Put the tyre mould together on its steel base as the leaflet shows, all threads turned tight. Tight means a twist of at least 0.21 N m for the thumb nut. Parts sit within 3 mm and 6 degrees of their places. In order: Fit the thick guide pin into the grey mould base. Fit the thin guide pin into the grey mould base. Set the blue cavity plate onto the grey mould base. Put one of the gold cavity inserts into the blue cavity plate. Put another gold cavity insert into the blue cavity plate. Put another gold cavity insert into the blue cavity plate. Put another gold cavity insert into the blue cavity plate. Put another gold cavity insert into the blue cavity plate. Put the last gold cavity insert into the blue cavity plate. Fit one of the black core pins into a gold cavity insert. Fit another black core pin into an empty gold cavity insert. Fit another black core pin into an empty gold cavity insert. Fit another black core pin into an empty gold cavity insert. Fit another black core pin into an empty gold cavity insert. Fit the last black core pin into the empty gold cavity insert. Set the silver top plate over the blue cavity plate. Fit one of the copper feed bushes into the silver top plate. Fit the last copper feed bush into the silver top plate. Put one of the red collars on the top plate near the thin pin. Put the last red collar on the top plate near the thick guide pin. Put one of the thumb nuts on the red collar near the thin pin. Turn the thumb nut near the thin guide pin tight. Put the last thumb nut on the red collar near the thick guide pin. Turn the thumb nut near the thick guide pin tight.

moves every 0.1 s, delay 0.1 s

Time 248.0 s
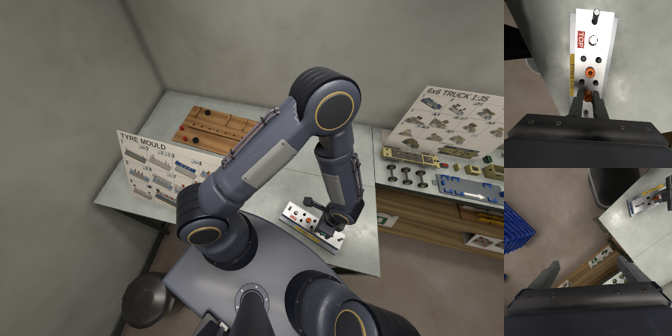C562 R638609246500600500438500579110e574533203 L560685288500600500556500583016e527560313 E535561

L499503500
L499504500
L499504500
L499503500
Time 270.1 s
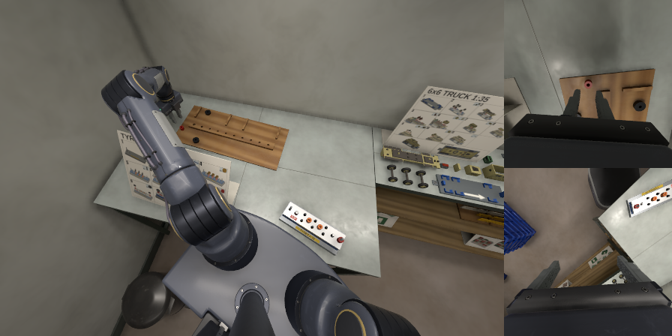C562 R638609246500600500438500579110e575533202 L409681414500600500550500587029e424586346 E535561

hold
hold
hold
L500504498
L500510498
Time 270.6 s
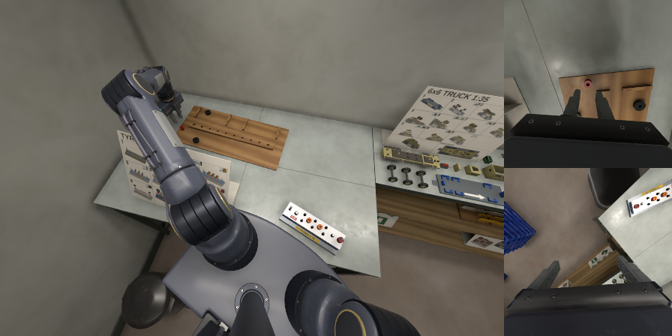C562 R638609246500600500438500579110e575533202 L410681414500600500550500587029e424586346 E535561

L500520498
L500526499
L500526499
L500521499
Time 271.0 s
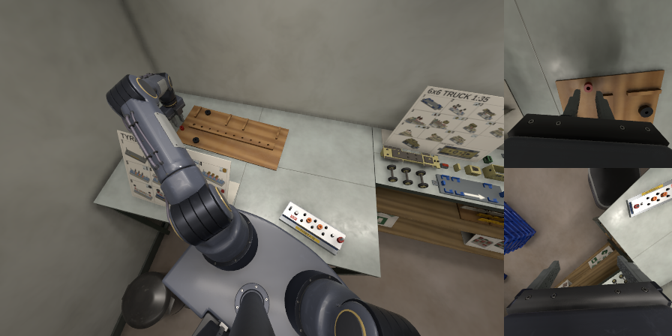C562 R638609246500600500438500579110e575533202 L410690413500600500550500587029e423591348 E535561

L500515499
L500509499
hold
hold
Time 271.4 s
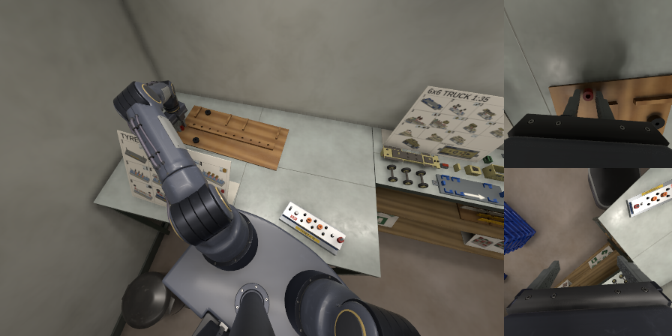C562 R638609246500600500438500579110e575533202 L410697414500600500550500587029e423596349 E535561

hold
L498499500
L497499500
L498499500
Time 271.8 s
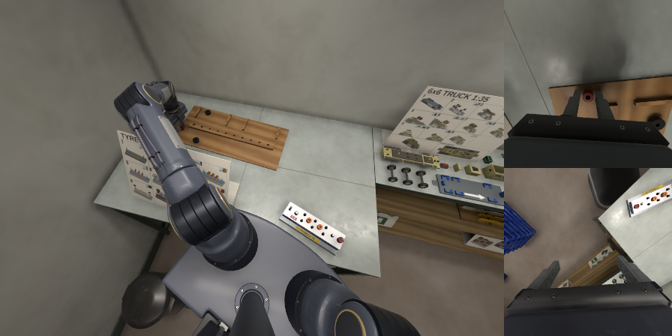C562 R638609246500600500438500579110e575533202 L409697414500600500550500587029e423597349 E535561

hold
hold
L500498499500500500471
hold
hold
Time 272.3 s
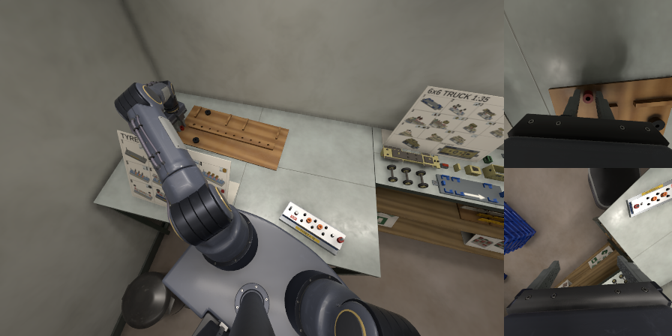C562 R638609246500600500438500579110e575533202 L409697414500600500550500587029e423597349 E535561

L500499499
hold
hold
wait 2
L500492499
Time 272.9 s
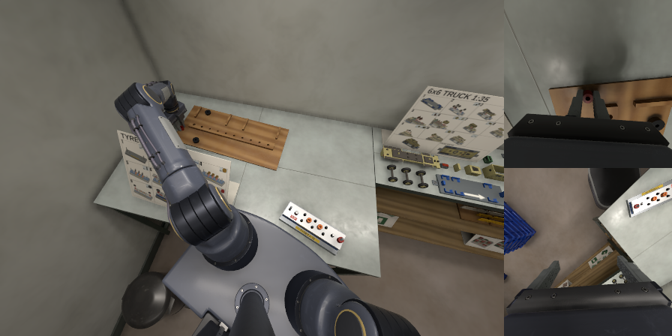C562 R638609246500600500438500579110e575533202 L409697414500600500550500587018e423597349 E535561

L501482498
L504466497
L509456494
L520455489
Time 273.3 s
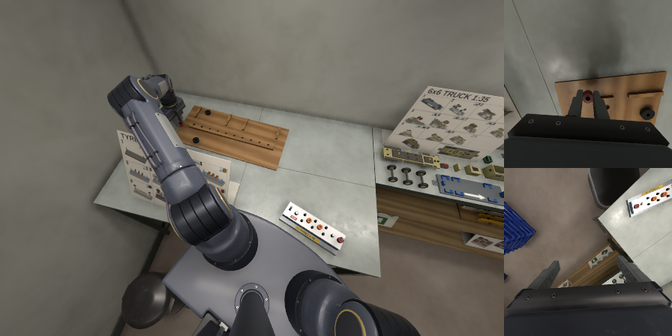C562 R638609246500600500438500579110e575533202 L410687413500600500550500587018e424591347 E535561

L530462484
L540476479
L546488475
L549495473500500500500
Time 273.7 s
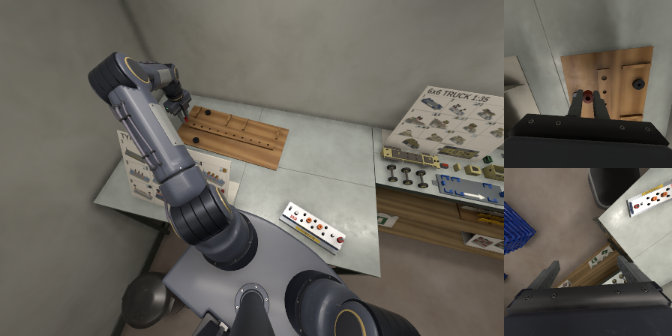C562 R638609246500600500438500579110e575533203 L424674406500600500550500587018e427573342 E535561

L549498472
L548499471
L547499471
L547499471
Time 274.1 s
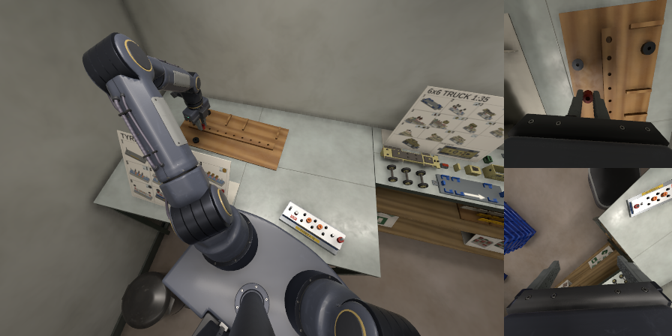C562 R638609246500600500438500579110e575533203 L446673394500600500550500587018e434562338 E535561

L547500470
L547500468
L546499467
L545499467e517491498
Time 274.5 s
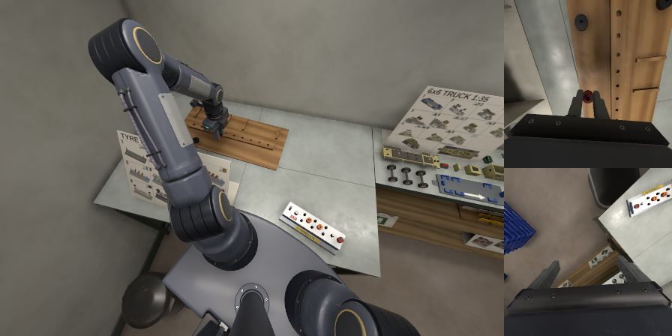C562 R638609246500600500438500579110e575533202 L466673381500600500550500587018e443555336 E535561

L544499466e517492499
L542500465
L543500463
L540500462
